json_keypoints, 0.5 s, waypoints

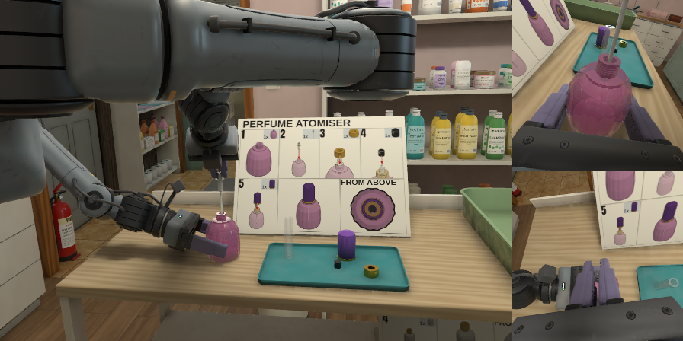R 509 89 196, 54 47 -70, 67 -75 0, 11. L 510 86 35, 57 -76 -31, -80 -60 0, 75. Base. Camera -92 -607 420, 69 68 -24, 69 -72 -4
{"right": {"points": [445.1, 32.2, 279.9, 499.2, 100.4, 196.0, 519.5, 77.6, 196.1]}, "left": {"points": [441.3, 177.0, 71.6, 472.0, 57.3, 34.5, 547.9, 114.4, 34.7]}, "base": [0.0, 0.0, 0.000]}

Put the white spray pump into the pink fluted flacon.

{"right": {"points": [445.9, 32.9, 220.3, 503.6, 97.2, 136.4, 516.9, 82.3, 136.5]}, "left": {"points": [441.4, 177.3, 71.8, 476.2, 60.6, 34.5, 544.0, 111.8, 34.7]}, "base": [0.1, 0.3, 0.000]}
